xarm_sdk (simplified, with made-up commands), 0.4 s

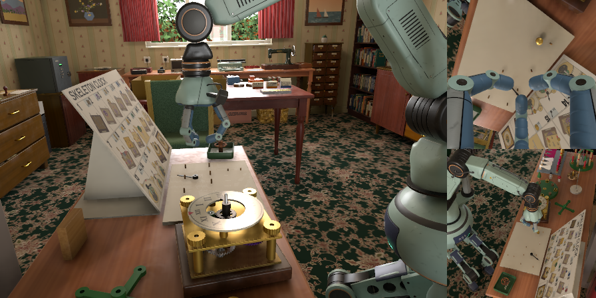R 476 198 138, -1 1 -100, 91 43 0, 24, tips 0 -20 132, 17 10 132, -17 10 133. Base. Camera 200 816 360, 32 -89 -33, -94 -33 -2
arm.set_servo_cartesian([475.8, 198.0, 137.8, -180.0, -0.8, 115.2])
arm.set_gripper_position(145)
arm.move_thumb(0.0, -20.3, 132.1)
arm.move_index(17.3, 9.9, 132.5)
arm.move_middle(-17.5, 10.1, 132.7)
base.move(0.0, 0.0, 0.0)

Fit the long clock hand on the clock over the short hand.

arm.set_servo_cartesian([523.7, 125.5, 105.7, -179.9, -0.5, 105.7])
arm.set_gripper_position(146)
arm.move_thumb(0.0, -20.5, 132.1)
arm.move_index(17.0, 9.6, 132.6)
arm.move_middle(-17.7, 10.3, 132.9)
